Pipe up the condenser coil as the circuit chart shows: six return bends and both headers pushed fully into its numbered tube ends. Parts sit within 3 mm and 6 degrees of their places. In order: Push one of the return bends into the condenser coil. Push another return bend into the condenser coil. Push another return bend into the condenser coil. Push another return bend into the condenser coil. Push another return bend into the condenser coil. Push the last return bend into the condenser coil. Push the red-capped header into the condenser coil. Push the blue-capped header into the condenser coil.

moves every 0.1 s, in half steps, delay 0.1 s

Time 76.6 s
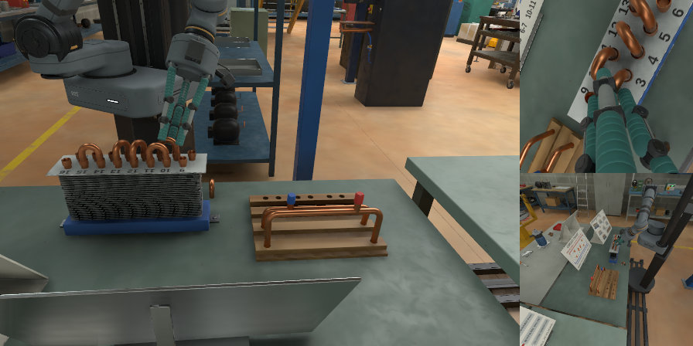C530 R461573408479581445405497533024e429478451

R505478521502500500512
R517470535507500505500
R527474545513498510500
R536500544520494513500
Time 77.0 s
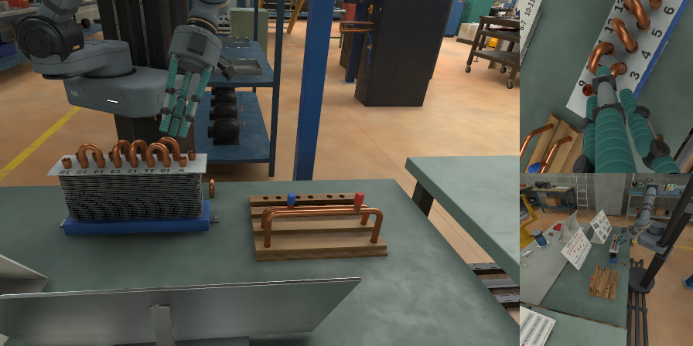C530 R462568412478582447405495532032e429476452

R534526540526492516500
R533538536527492519500
R533538536527492519500
R531540533528492517500
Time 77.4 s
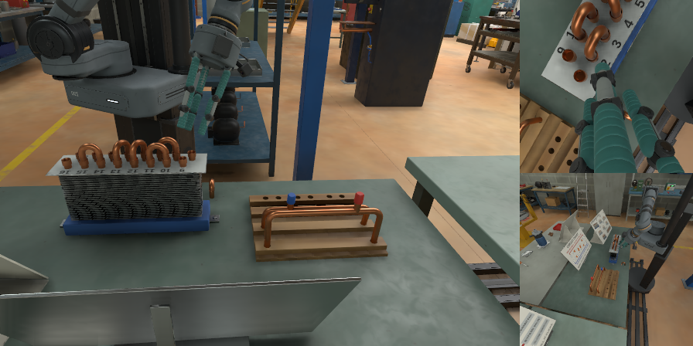C530 R470572421470587460405479525036e440480451

R528544531528492517500
R522550526528490517500
R521552523528490517500
R517554521528492517500
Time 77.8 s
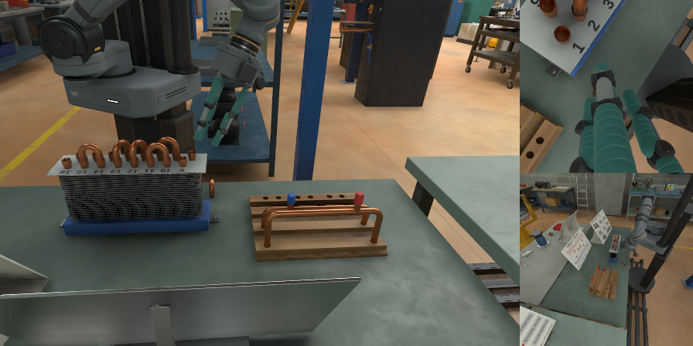C530 R475580428461588474408463514036e454487448

R513556518528492517500
R510558514524492514500
R507558509519494511500
R503550507513496506500
